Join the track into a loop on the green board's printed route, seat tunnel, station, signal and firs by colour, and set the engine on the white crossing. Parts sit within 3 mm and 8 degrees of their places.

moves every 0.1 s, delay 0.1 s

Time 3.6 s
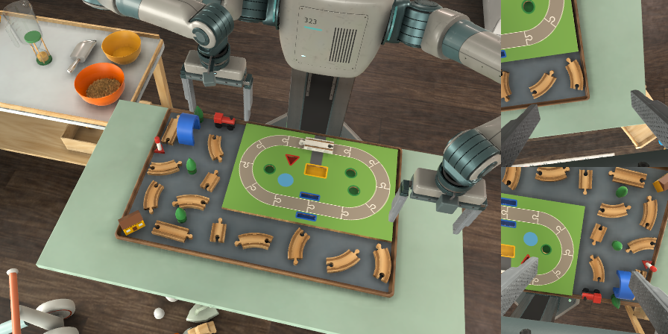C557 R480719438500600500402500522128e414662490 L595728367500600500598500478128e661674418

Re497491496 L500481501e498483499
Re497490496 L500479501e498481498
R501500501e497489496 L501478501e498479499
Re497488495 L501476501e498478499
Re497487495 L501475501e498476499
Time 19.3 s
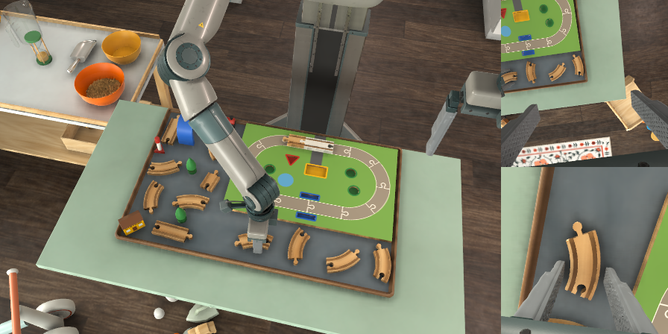C557 R504796386500600500513500599056e462678441 L595664366500600500598501478128e662610418

R499499502500500500460
R499499502500500500460
R499499501500500500490
R500498501500500500490
R500495504500500500490
R501489509
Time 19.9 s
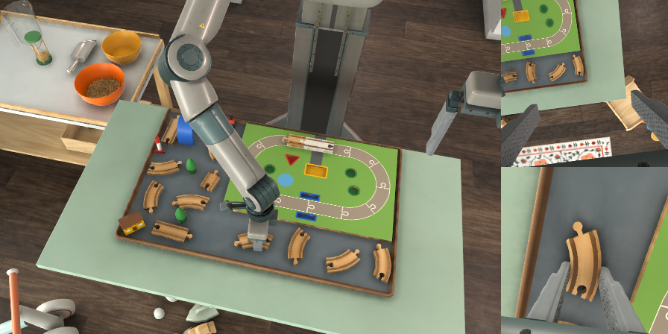C557 R504796386500600500512500599040e462678441 L595664366499600500598501478128e662610418

R503477522500498500500
R507469537500497500500e477469501
R511469555500496500500
R513477569500496500500
R515487578501495500500
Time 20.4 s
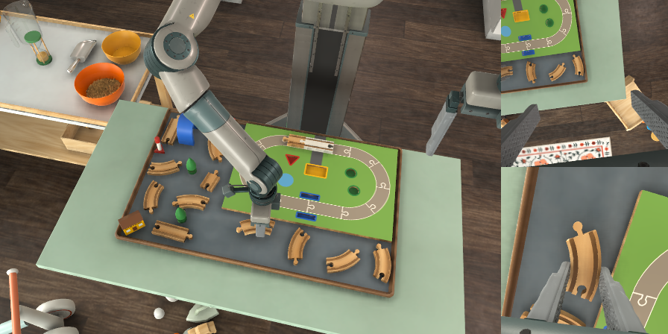C557 R507787399499600499509501600040e453666442 L595664366499600500598501478128e662610418

R516494582501495499500
R516498583502495499500
R516500583501495499500e482521517
R516500582501495500500e486526516
R516500582501495500500e490528515
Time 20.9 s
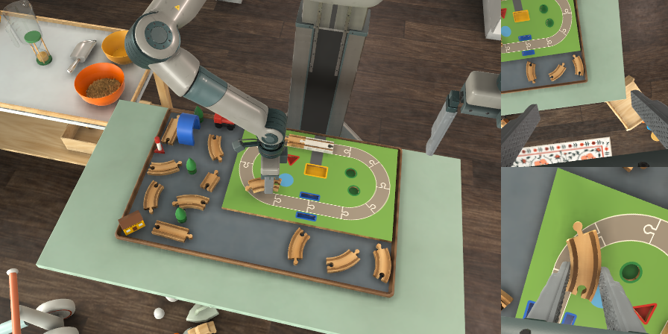C557 R513785432500600500502500600040e444670448 L595664366499600500598501478128e662610418

R516500580500495500500e497527511
R515501578500495500500e502528509
R514506570500495500500e503535512
R512510559501496500500e501542519
R508512540501497500500e499536519
